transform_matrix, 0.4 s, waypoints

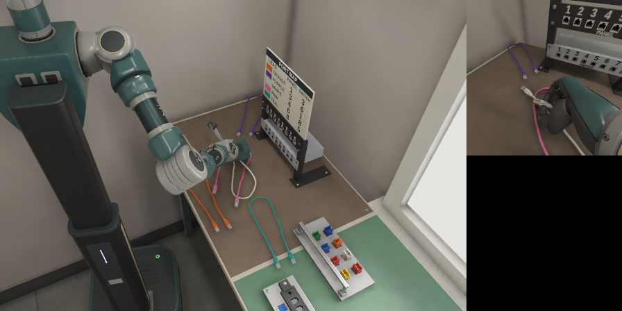R 163 -481 850, 49 18 -85, 34 -94 0, 2, tips 18 34 106, 18 58 109, 6 45 63, -11 44 55, -22 43 50. Base. Camera -835 -306 1908, 67 -12 -73, -18 -98 0
matrix: 0.801 0.343 0.490 0.163 0.292 -0.939 0.181 -0.481 0.522 -0.002 -0.853 0.850; gripper: 0.002; thumb: 0.018 0.034 0.106; index: 0.018 0.058 0.109; middle: 0.006 0.045 0.063; ring: -0.011 0.044 0.055; little: -0.022 0.043 0.050
base: 0.000 0.000 0.000

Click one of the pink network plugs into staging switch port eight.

matrix: 0.857 0.089 0.508 0.148 0.075 -0.996 0.048 -0.493 0.510 -0.003 -0.860 0.863; gripper: 0.000; thumb: 0.019 0.045 0.101; index: 0.020 0.047 0.103; ring: -0.010 0.043 0.056
